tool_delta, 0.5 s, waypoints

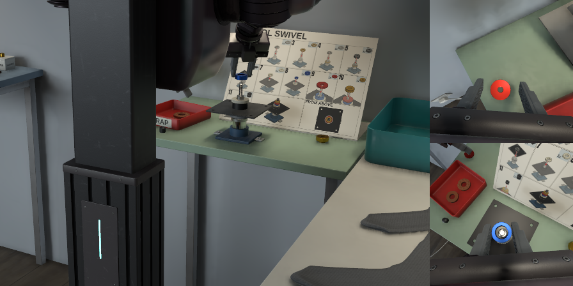R 81 375 1731, -8 85 52, 99 0 16, 33. L -90 510 2047, 45 85 26, 50 0 -86, 60. Base. Camera 560, 1 32 95, 100 -3 0

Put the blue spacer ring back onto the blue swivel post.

R494500509500500500491 L497501505500500500500 B500500500
